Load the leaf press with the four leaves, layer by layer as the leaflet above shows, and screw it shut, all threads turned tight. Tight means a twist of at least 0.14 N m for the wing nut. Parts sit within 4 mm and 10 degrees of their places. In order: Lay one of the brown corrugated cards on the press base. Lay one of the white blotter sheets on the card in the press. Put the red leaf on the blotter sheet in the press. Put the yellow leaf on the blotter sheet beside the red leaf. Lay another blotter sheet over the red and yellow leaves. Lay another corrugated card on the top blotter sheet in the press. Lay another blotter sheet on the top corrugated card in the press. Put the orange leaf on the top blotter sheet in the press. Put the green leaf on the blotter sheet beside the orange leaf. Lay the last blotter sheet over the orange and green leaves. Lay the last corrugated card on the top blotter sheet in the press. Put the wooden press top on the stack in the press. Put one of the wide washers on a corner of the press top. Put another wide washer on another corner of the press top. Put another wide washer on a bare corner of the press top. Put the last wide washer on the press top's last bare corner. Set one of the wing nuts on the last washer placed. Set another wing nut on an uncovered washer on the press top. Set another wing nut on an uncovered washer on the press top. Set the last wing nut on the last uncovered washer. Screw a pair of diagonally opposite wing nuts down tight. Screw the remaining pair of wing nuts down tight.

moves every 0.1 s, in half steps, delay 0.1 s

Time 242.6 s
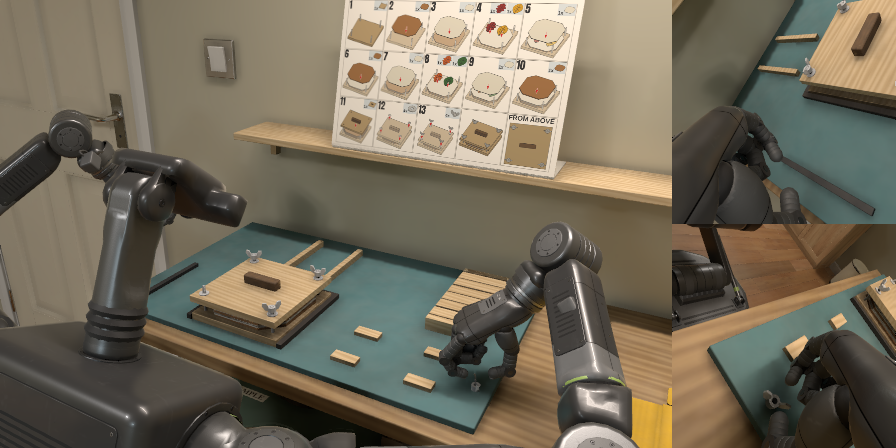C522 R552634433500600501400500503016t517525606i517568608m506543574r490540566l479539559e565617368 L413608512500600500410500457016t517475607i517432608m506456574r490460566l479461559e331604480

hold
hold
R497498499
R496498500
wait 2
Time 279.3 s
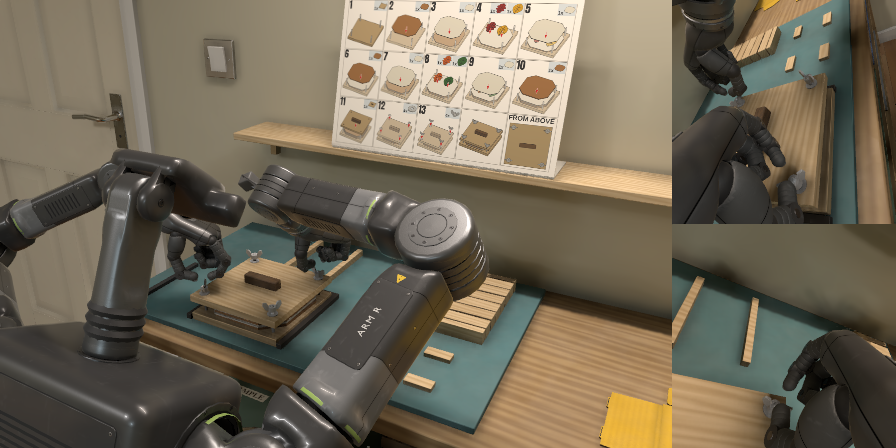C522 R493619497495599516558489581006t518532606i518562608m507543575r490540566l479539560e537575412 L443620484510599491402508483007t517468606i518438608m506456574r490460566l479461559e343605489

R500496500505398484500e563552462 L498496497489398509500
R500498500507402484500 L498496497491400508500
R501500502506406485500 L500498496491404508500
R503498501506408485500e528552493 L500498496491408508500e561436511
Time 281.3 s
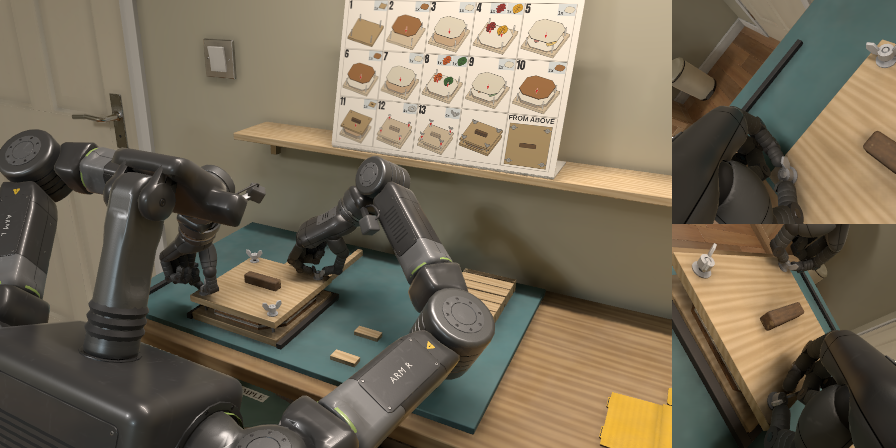C522 R492625498496599517403493522006t517532606i518562608m507543575r490540566l479539560e542611422 L443625483511599491553486416007t517469606i518438608m506456574r490460566l479461559e377571488

R503496496496604518500 L499496498513606490500
R502496495496602518500t500500501 L500496500513602490500i500500499
R500496496496600518500 L500498500511600491500e408562504
R500498496496596518500 L500498500511596491500
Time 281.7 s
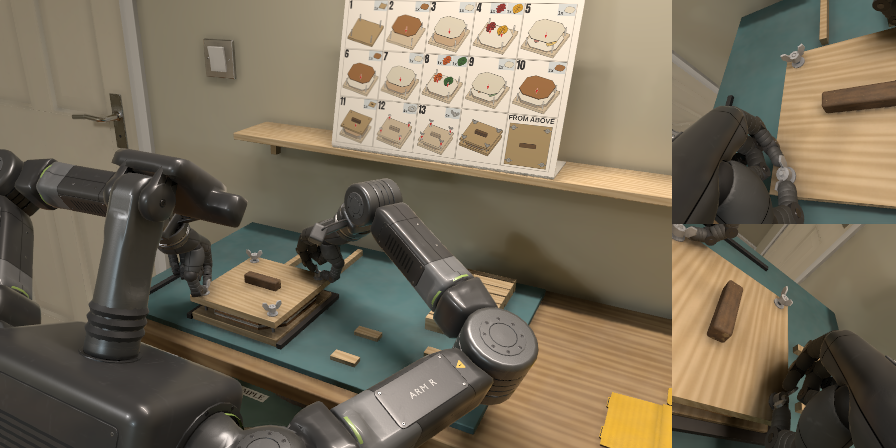C522 R493625498496599516444485581007t517531606i518563608m507543575r490540566l479539560e551608411 L443625483510599491481493402007t518469606i518437608m506456574r490460566l479461559e359581489

R500498496498596517500t501500500e497480499 L500496500510596490500i500501499
R500498496496598518500 L500498500511598491500
R500498496496598518500 L502498499511600491500
R500498496495598516500 L502496499511598491500i500502499e456552488
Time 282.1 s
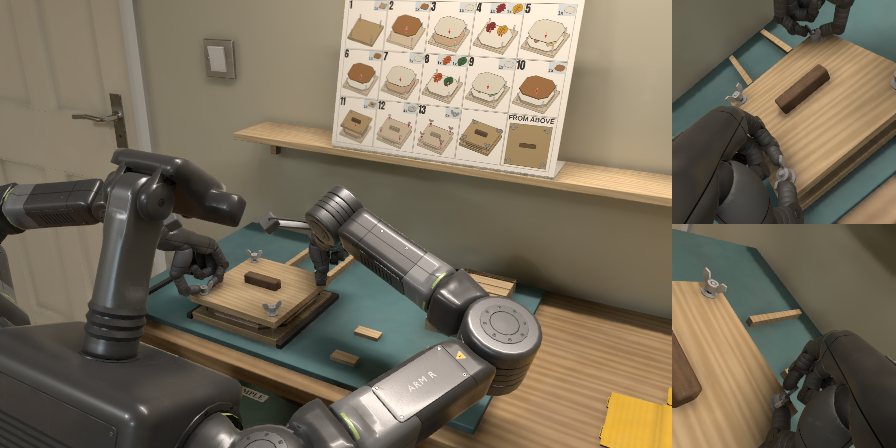C522 R493625497495598517511484598007t517531607i518563608m507543575r490540566l479539560e549603413 L443625484510599491422502438007t518469606i518437608m506456574r490460566l479461559e343596487

R498498497494598515500t502500500 L502496499510596490500
R498498497494598515500 L503496498512598489500e502556512
R498498497494602517500e430454555 L503498498513602490500e530572533
R497498495494606517500e421420542 L503500498513606490500e556570542
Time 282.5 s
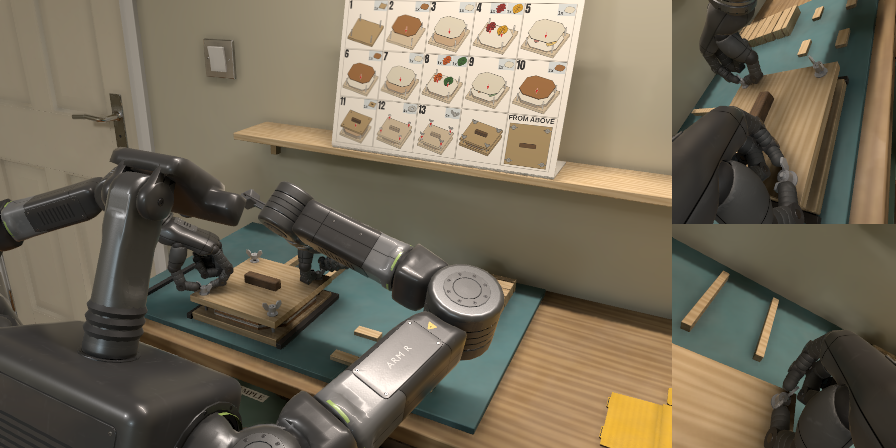C522 R493625497494598517574492567007t517531607i518562608m507543575r490540566l479539560e538596423 L444625484510599491401511504007t518469607i518437608m506456574r490460566l479461559e342607489

R497498495492614518500 L503500496513614490500i500502499
R497494495492618518500t501501500 L503496496515618489500
R498500497491620521500e378394516 L504498495515620489500e560514528
R498496497495578512500e405384489 L503496496508578493500e569508525
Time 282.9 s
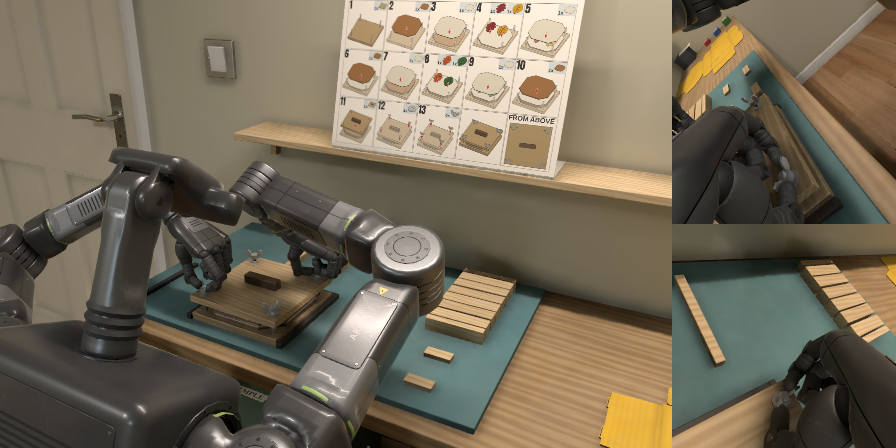C522 R492627497495599515600506496007t518531607i518562607m507543575r490540566l479539560e520583431 L444626484511599491437514576007t518469606i518438607m506456574r490460566l479461559e358614497

R504480495503500498500 L500490496499488503500i500501500
R505486497504420486500t501502499 L499490498492414509500t499499499
R505474497505384481500t500501499 L497474499490384510500e412470462
R503470496505382481500t499500500 L498470497488380511500i500499500e427462463
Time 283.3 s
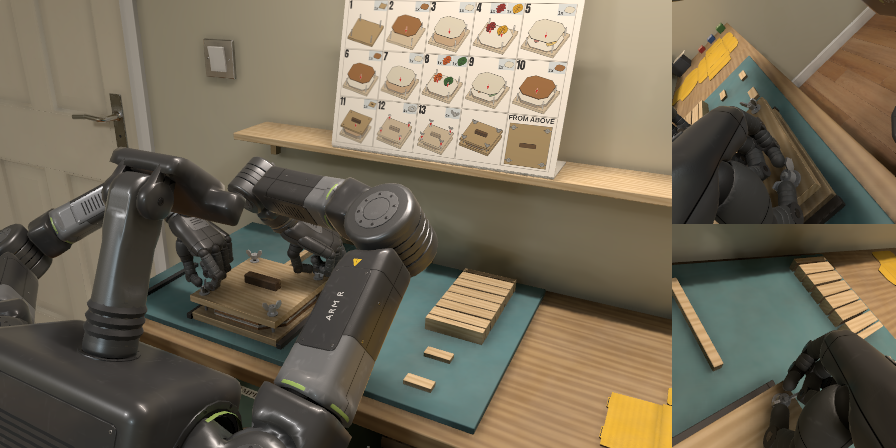C522 R492623497495598517596500529005t518532606i518562608m507543575r490540566l479539560e523571421 L444623484510599491413513547006t517468606i518439607m506456574r490460566l479461559e351612494

R503474498505386481500 L499474498487384510500e448464469
R503484501505390481500 L500484500488390507500t501500500e468462476
R503490501506394483500 L499490498489394509500e494460490
R503498501505398484500 L498496497487396510500e513460502
